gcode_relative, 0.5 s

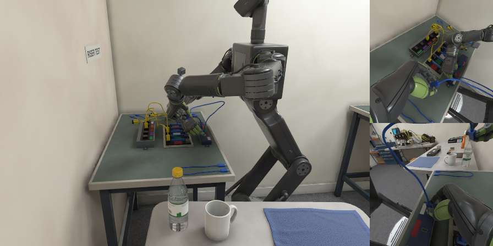R 276 29 50, -69 7 -72, 5 100 4, 0, tips 15 38 124, 16 58 125, 7 45 62, -10 43 56, -22 42 51. L 381 170 203, -64 -35 -68, -71 60 37, 12, tips 13 -31 125, 24 -57 126, 6 -59 125, -10 -43 56, -22 -42 51. Base. Camera 500 1186 553, -10 -93 -35, -99 11 -1

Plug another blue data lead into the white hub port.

T1 G91 G1 X-0.6 Y-0.7 Z-4.2 A-0.1 B0.6 C-3.2 S0.0
T2 G91 G1 X0.0 Y0.0 Z0.0 A0.0 B0.0 C0.0 S0.0
T2 M100 (thumb) 0.9 -0.4 -0.8
